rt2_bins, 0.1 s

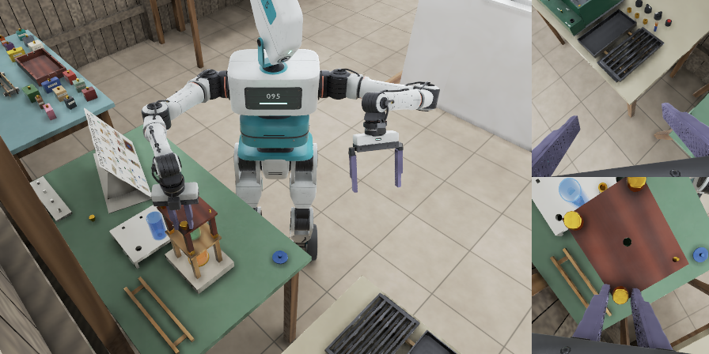R 602 -271 1063, 0 0 -100, -9 100 0, 33. L 491 331 1130, 49 9 -87, 17 -98 0, 128. Base. Camera 1415 47 2112, -70 -5 -72, -4 100 -3

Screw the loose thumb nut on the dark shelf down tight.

0 128 128 128 129 128 129 254 128 128 128 128 128 128 0 128 128 128
